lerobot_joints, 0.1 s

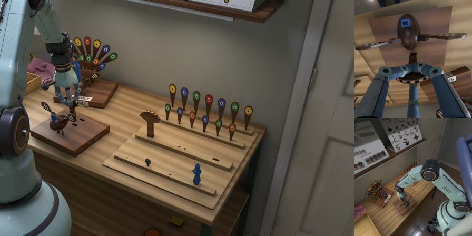R joints -27 37 101 -7 37 -16, 463 229 137, 4 -2 -100, 66 75 1, 5, tips 0 -10 144, 6 -1 143, -12 8 146. Torso joints 314. Base. Camera -460 -699 919, 74 37 -56, 47 -88 3
{"j1.pos": -26.9, "j2.pos": 37.3, "j3.pos": 100.5, "j4.pos": -7.0, "j5.pos": 36.7, "j6.pos": -16.1, "grip.pos": 3, "thumb_x.pos": 0.0, "thumb_y.pos": -9.7, "thumb_z.pos": 144.0, "index_x.pos": 6.3, "index_y.pos": -1.3, "index_z.pos": 143.3, "middle_x.pos": -12.4, "middle_y.pos": 8.0, "middle_z.pos": 146.2, "t1.pos": 314.2, "forward.pos": 0.0, "left.pos": 0.0, "turn_left.pos": 0.0}

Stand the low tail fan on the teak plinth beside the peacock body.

{"j1.pos": -26.9, "j2.pos": 37.5, "j3.pos": 100.5, "j4.pos": -7.1, "j5.pos": 36.4, "j6.pos": -16.1, "grip.pos": 10, "thumb_x.pos": 0.0, "thumb_y.pos": 6.4, "thumb_z.pos": 134.0, "index_x.pos": -17.8, "index_y.pos": -10.0, "index_z.pos": 125.3, "middle_x.pos": 15.6, "middle_y.pos": -10.7, "middle_z.pos": 124.3, "t1.pos": 314.2, "forward.pos": 0.0, "left.pos": 0.0, "turn_left.pos": 0.0}
